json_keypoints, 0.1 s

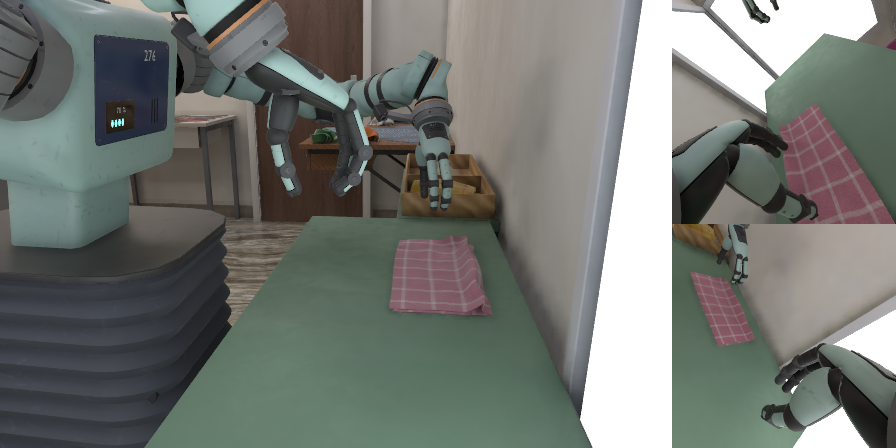R 404 -237 203, 0 0 -100, 91 41 0, 26, tips 12 20 104, 18 59 105, 3 59 105. L 515 112 106, 1 -1 -100, -24 97 -2, 64, tips 12 -1 105, 18 -77 106, 3 -78 105. Base. Camera 489 -668 297, -15 95 -29, 99 15 -1
{"right": {"points": [403.9, -237.3, 322.6, 382.6, -246.4, 202.7, 424.6, -227.3, 202.6], "thumb": [12.4, 19.9, 104.5], "index": [17.8, 58.9, 105.3], "middle": [3.5, 58.5, 105.3]}, "left": {"points": [513.8, 113.4, 225.9, 504.6, 152.3, 105.3, 524.9, 71.1, 106.6], "thumb": [12.3, -0.9, 104.9], "index": [18.0, -76.9, 105.7], "middle": [3.2, -77.5, 105.5]}, "base": [0.0, 0.0, 0.000]}

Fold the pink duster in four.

{"right": {"points": [403.9, -237.3, 322.5, 382.5, -246.4, 202.6, 424.6, -227.3, 202.5], "thumb": [12.5, 19.7, 104.5]}, "left": {"points": [533.4, 94.6, 203.5, 527.5, 134.2, 82.9, 540.3, 51.4, 84.1], "index": [18.0, -77.1, 105.7], "middle": [3.2, -77.2, 105.5]}, "base": [0.0, -0.1, 0.000]}
